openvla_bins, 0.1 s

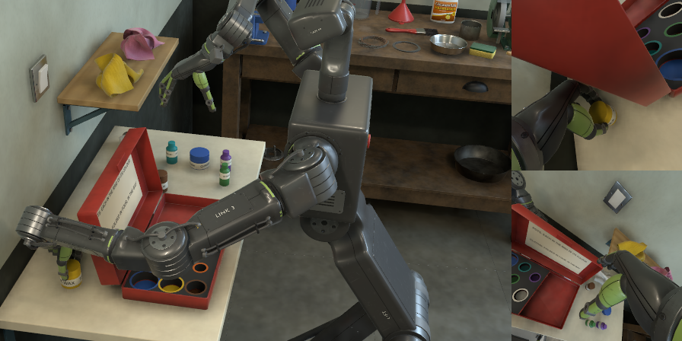R -161 -157 1682, -5 84 53, -98 -13 12, 96, tips 15 -12 123, 21 106 124, 4 106 125, -13 107 122, -28 104 102. L -429 222 1633, -5 85 53, -13 52 -84, 41, tips 15 -17 124, 24 -73 125, 6 -73 125, -10 -40 59, -21 -40 53. Base. Camera 1965, 5 -85 -53

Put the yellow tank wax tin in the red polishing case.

128 128 128 128 128 128 255 128 128 128 128 128 128 128 128 128 128 128 128 128 128 128 128 127 127 128 128 128 69 128 128 128 128 128 128 128 128 128 128 128 128 128 127 126 128 128 128
